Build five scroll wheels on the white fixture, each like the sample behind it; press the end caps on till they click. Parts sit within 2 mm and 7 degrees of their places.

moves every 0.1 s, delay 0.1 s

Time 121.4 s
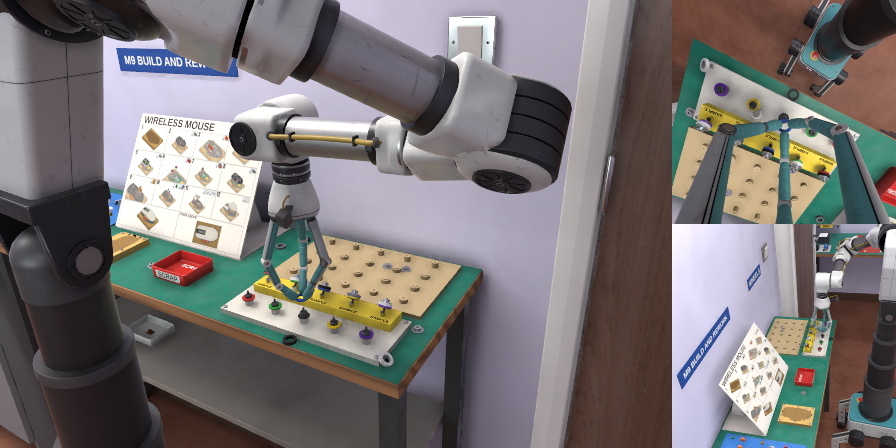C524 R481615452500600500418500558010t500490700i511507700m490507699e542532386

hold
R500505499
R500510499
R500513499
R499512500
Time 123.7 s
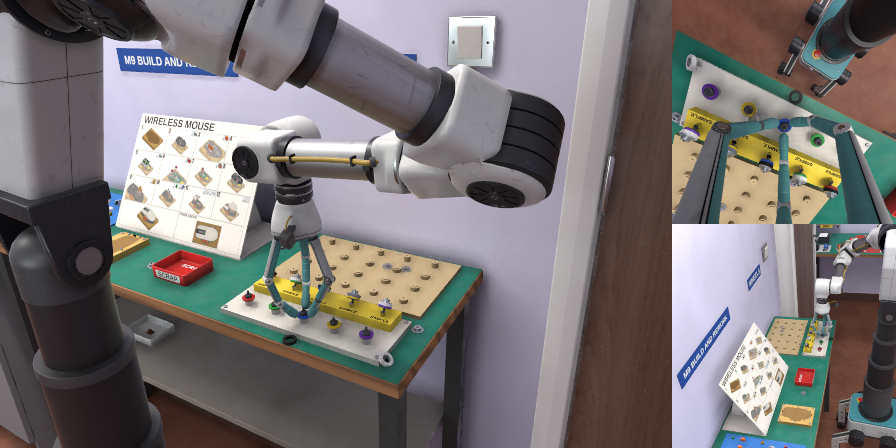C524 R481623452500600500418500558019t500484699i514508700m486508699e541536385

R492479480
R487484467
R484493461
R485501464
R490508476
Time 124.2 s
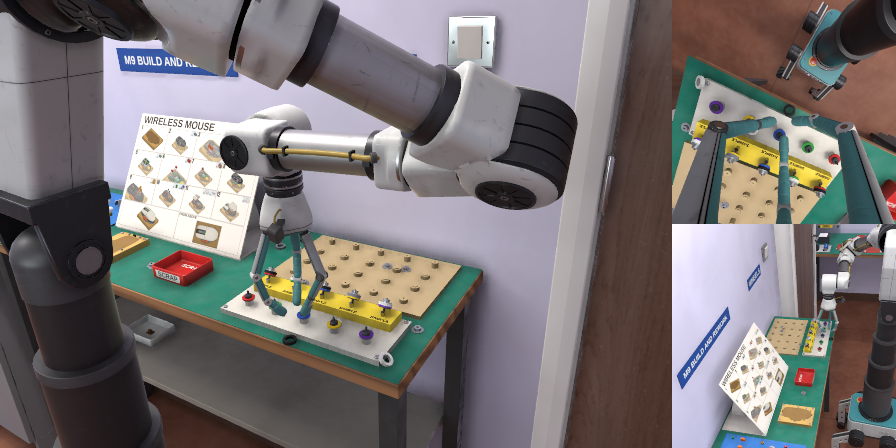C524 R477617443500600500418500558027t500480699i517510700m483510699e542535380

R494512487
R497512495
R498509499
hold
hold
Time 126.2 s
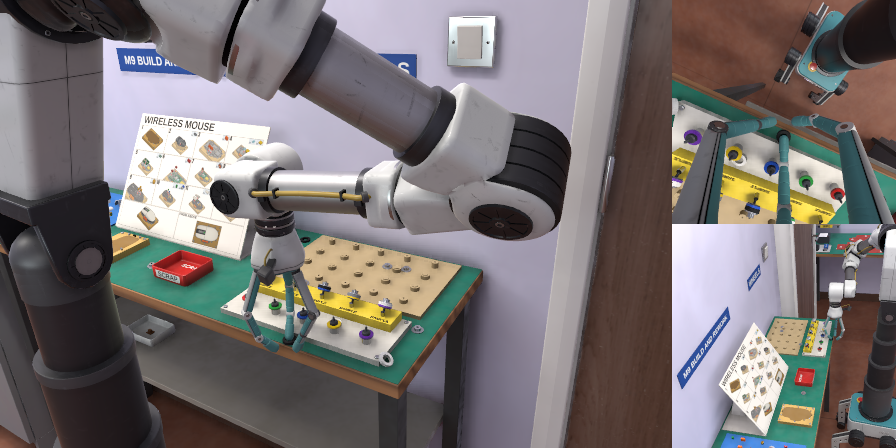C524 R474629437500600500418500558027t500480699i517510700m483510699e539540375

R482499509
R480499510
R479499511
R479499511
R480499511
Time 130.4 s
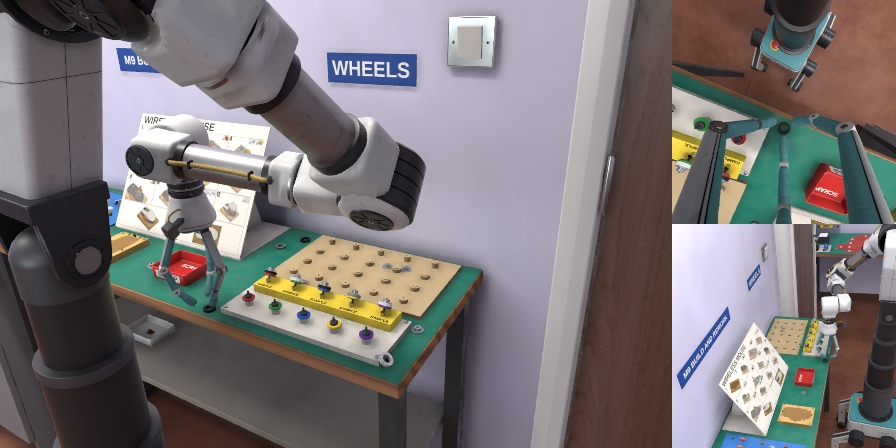C524 R435622465500600501422499563027t500480699i517510700m483510699e512555416

R500498509500510500500
R500508504
R499509502
hold
hold
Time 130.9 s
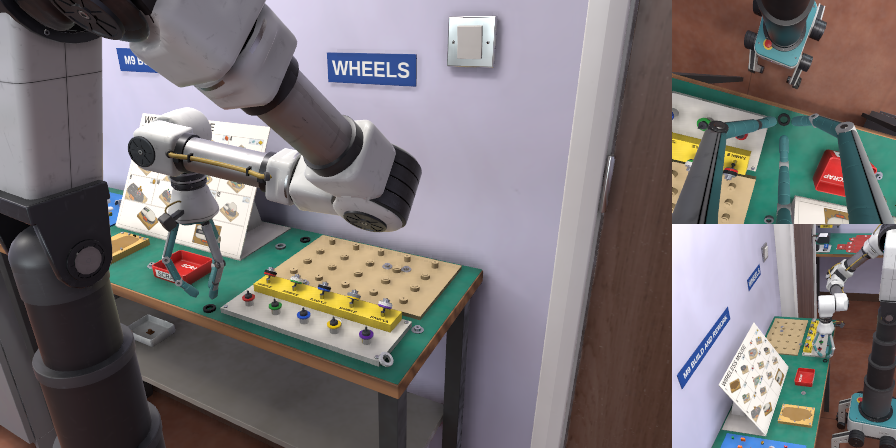C524 R435621468499600500430499571027t500480699i517510700m483510699e510556416

hold
hold
R499506500
R499513500499501499500
R499517500
R498516500
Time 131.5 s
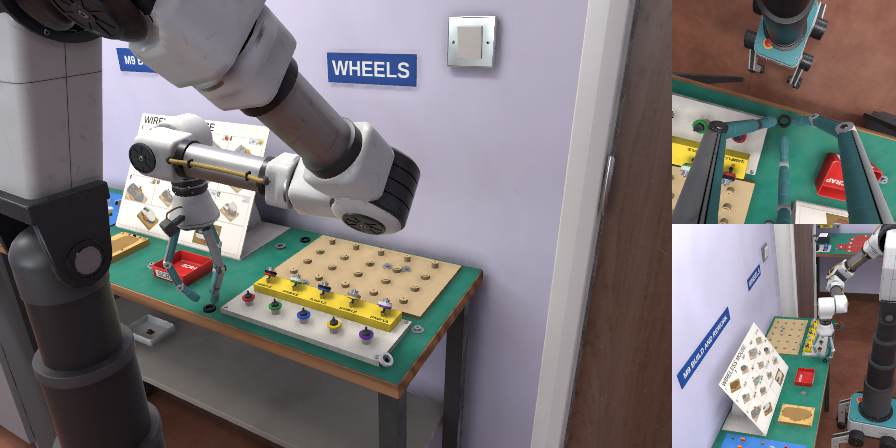C524 R435625468500600500430500571027t500480699i517510700m483510699e510556416

R499512500
R499508500
R499505500
hold
hold
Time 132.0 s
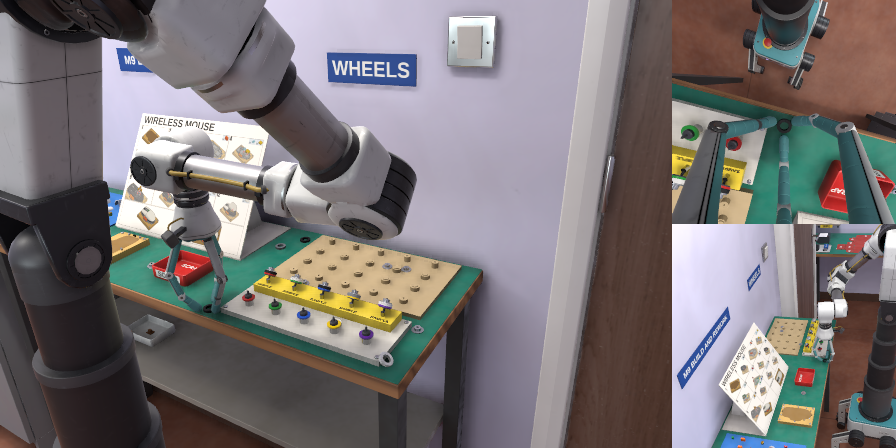C524 R435629468500600500430500572027t500480699i517510700m483510699e509558415

Rt500502500i497498500m502499500
Rt500505500i495497500m504498500
hold
Rt500505500i495497500m504498500
Rt500501499i497498499m502499499
Rt500505498i492495497m507496497
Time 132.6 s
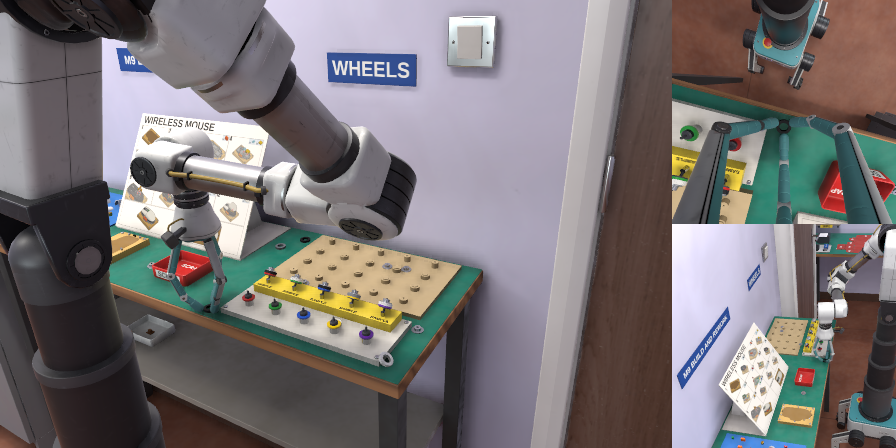C524 R435629468500600500430500572019t500484700i514508700m486508700e509558415

Rt500506498i491494496m509495497
Rt500506498
Rt500504499i493496498m506496498
Rt500505498i492496497m507496497
Rt500507498i491495497m508495497
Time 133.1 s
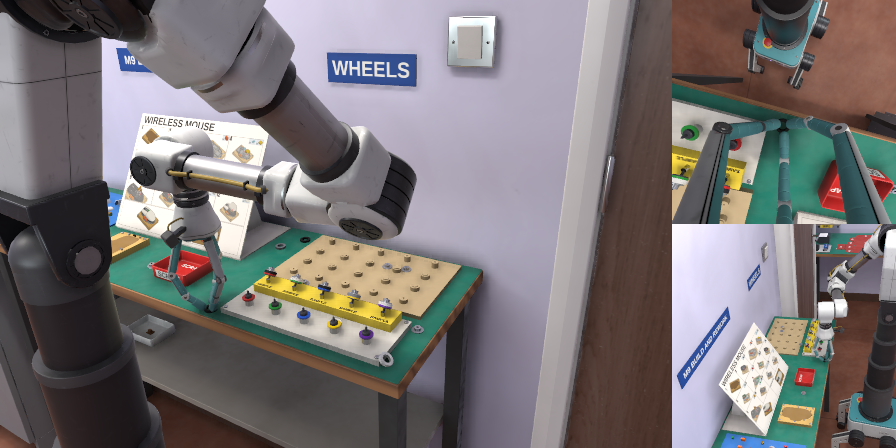C524 R435629468500600500430500572011t500487698i509505698m490506698e509558415

Rt500508498i489494496m510494496
hold
R500495499
R500484499
R507470500
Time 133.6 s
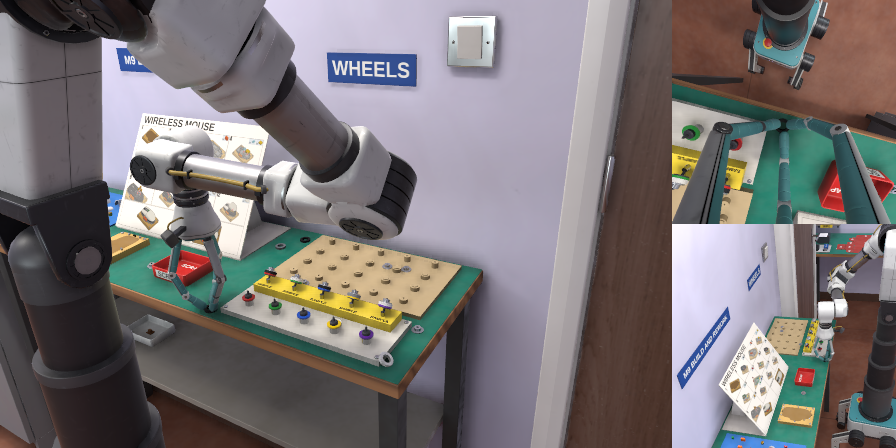C524 R435628468500600499430501572011t500487699i509506698m490506698e509558415

R519459501e522482501
R533458500
R543464500
R543477499
R533491499
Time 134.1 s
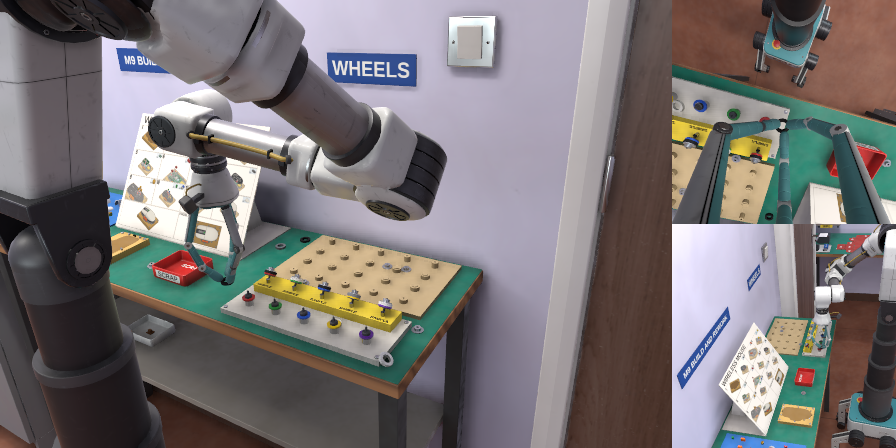C524 R447613468500600500430500572011t500487699i509506698m490506698e518551414

R520502500
R508507500
R502507500
hold
hold
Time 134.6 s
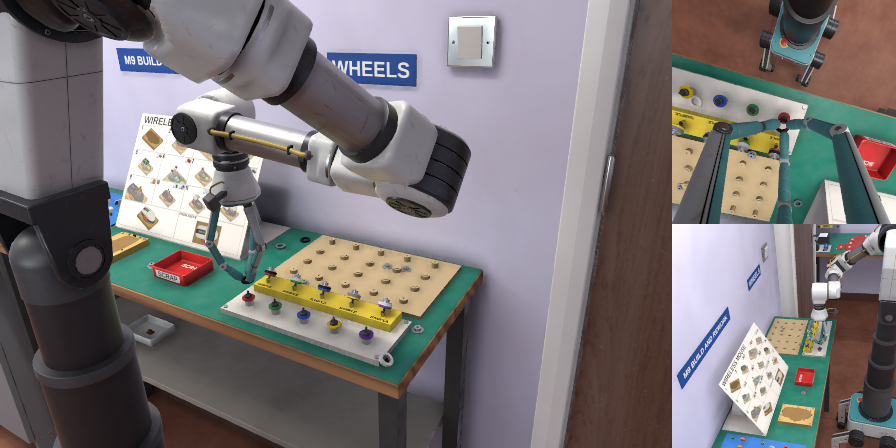C524 R454614468500600500430500572011t500487699i509506698m490506698e524548409

hold
hold
R497505501
R496510501
R496513501
R497512500
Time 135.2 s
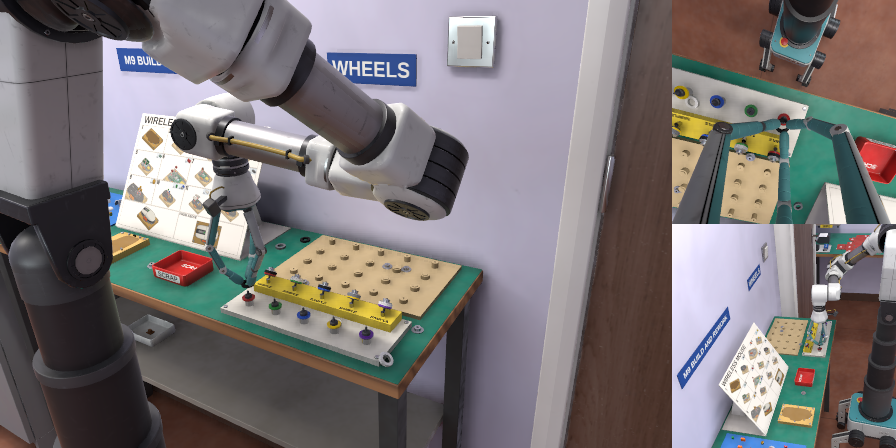C524 R454617468500600499430501572011t500487699i509506698m490506698e523549409

R498510500501500500500
R499508500
R499506500
R499505500
R499504500
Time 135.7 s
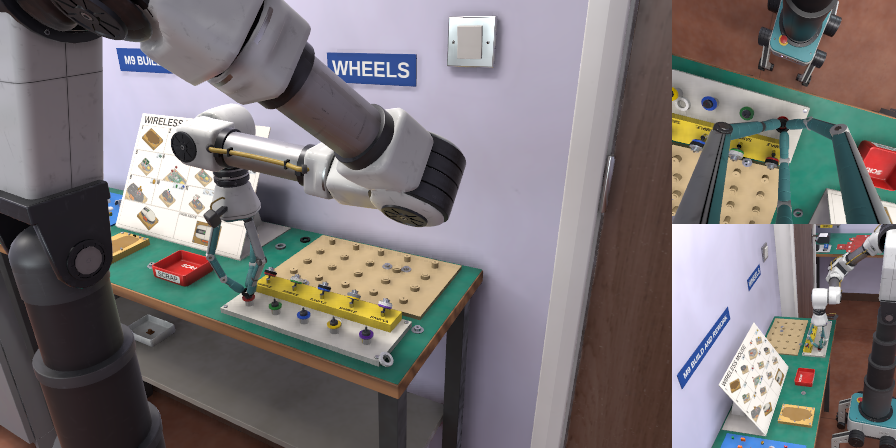C524 R454621468500600500430500572011t500487699i509506698m490506698e522551408

R499503500t500508497
R499502499t500505498i494496497m506496498
Rt500499500i502501500m499500500
Rt500494501i507504501m494503501
Rt500493501i508504501m493503501
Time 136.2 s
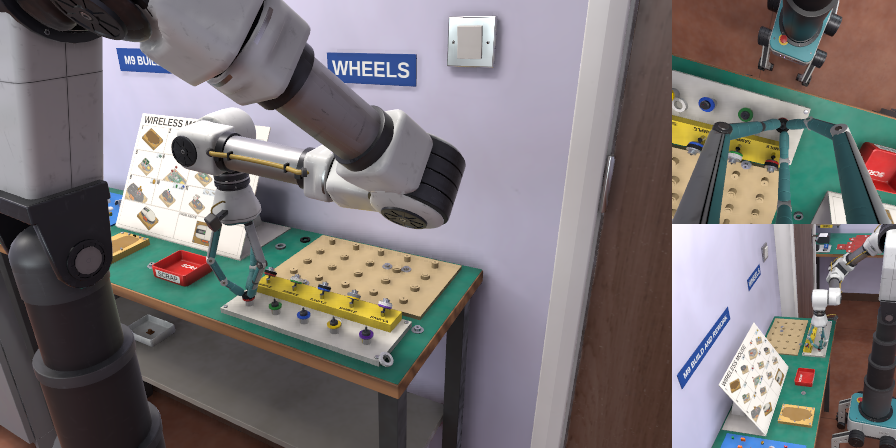C524 R454622468500600500430500572011t500487698i509506698m490506698e522551407

Rt500495501
Rm498501501
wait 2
R498487500t500499500i501501500m499501500
R499476503500501500500
R503471516501506500500
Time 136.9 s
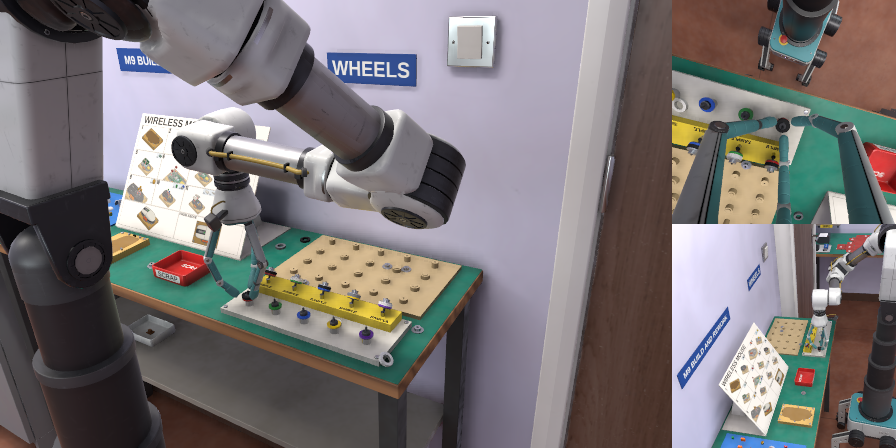C524 R454621468500600500430500572026t500480700i517510699m483510700e522551408

R507475530502513500500
R512482546502518500500
R514489554503521500500
R516493559503522500500e490493523
R516496561503522501500e489493524
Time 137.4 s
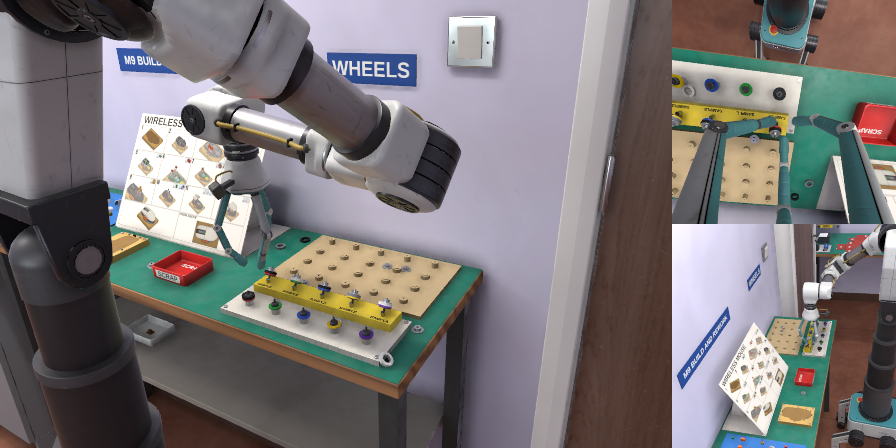C524 R458612481500600502444498583028t500480700i518511699m482510700e521548414

R516498562504521501500
R516500562504520501500
R516501561504520501500
R516503561504520501500
R516505561504521501500
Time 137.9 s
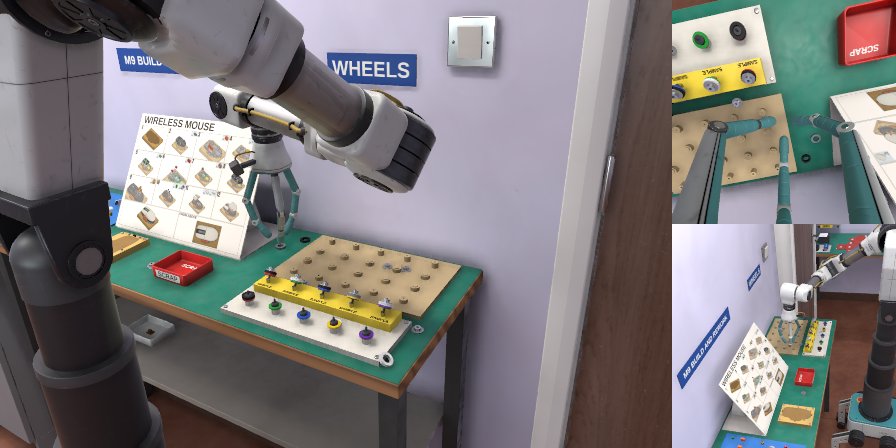C524 R466612508500600506473494596028t500480700i518511699m482510700e514545426

R516507560504521501500
R515511556504520501500
R513514548504518501500
R509517534503513501500
R505517520
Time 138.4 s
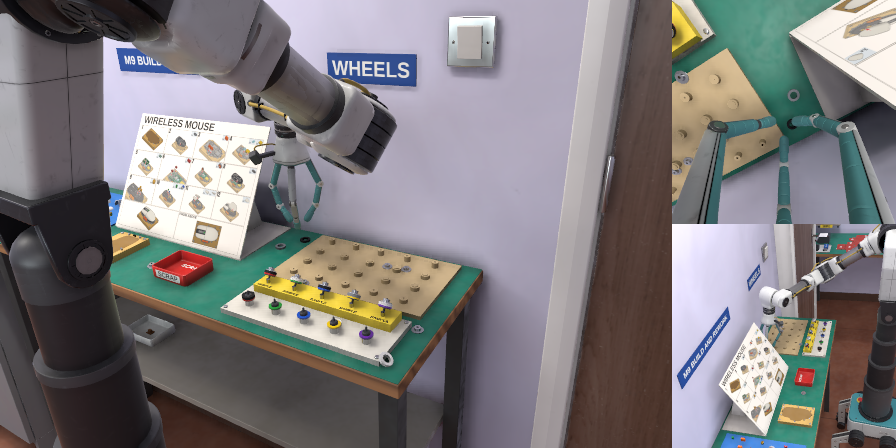C524 R474616533501599510503490599028t500480700i518511699m482510700e502543438

R501514508e492499505
R499511502
hold
hold
hold
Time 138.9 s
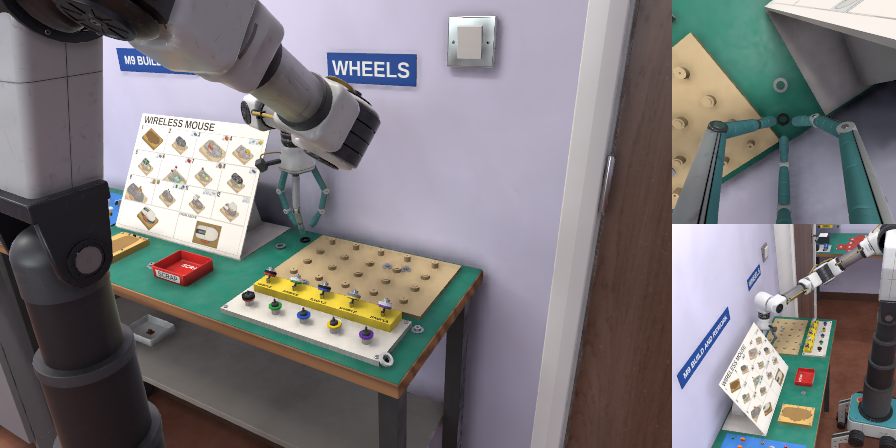C524 R476622538501599512509488599028t500480700i518511699m482510700e498542441

hold
R499505500
R499512501
R499516501
R499516501
R498512500
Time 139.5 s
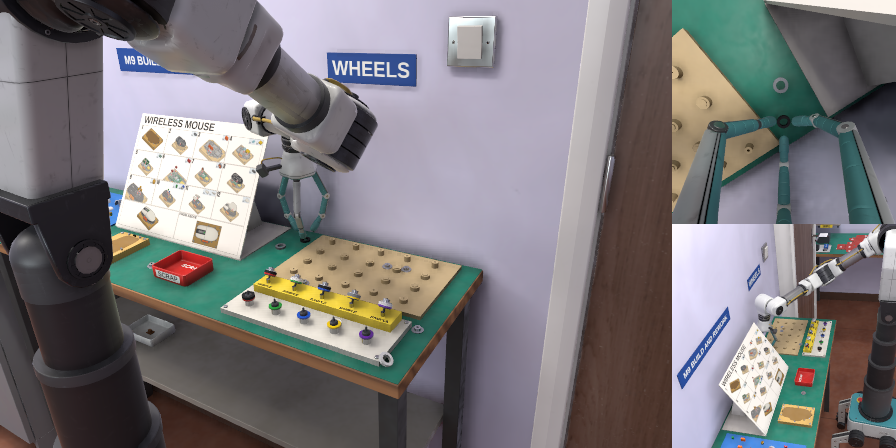C524 R476625539501599512509488599028t500480700i518511699m482510700e497543441

R498509500
hold
hold
hold
Rt500505500i496497500m505497500
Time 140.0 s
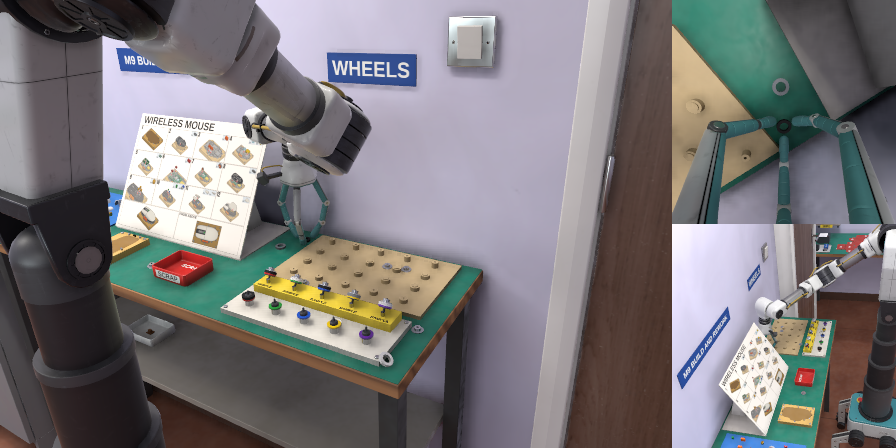C524 R476629539501599512509488599028t500480699i518511699m482510700e495544441

hold
hold
Rt500504500i496498500m505497500
Rt500504500i496498500m501500500
Rt500499500i496498500
Rt500503499i496498499m505496498
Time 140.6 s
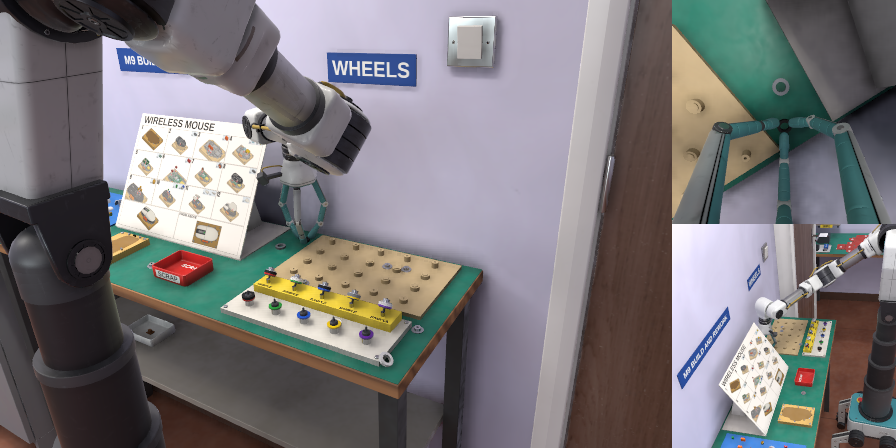C524 R476629539501599512509488599017t500485700i513507700m487508700e495544441

Rt500507498i493495497m511492496
Rt500507498i493495497m510494497
Rt500507498i493496497m509494497
Rt500507498i491495497m510494496
Rt500506498i490494496m511493495
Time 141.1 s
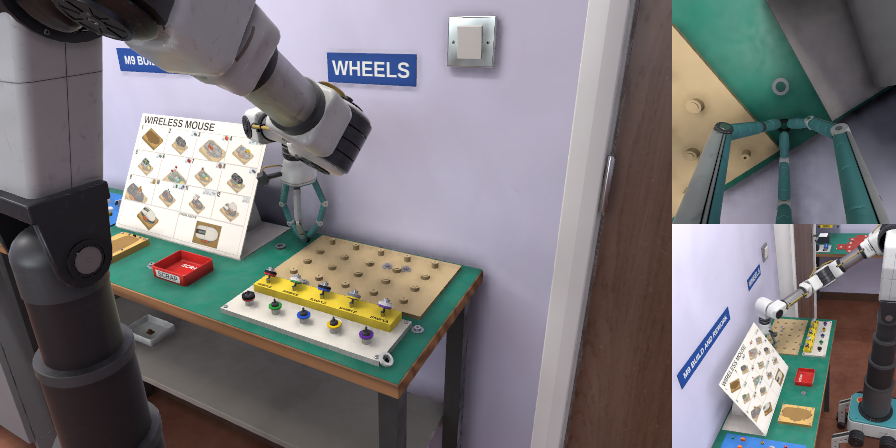C524 R476629539501599512509488599011t500489698i511506699m490506699e495544441

Rt500507498i488493495m513492495
hold
R499499499
R499491497
R500480493
R501471480499500500500
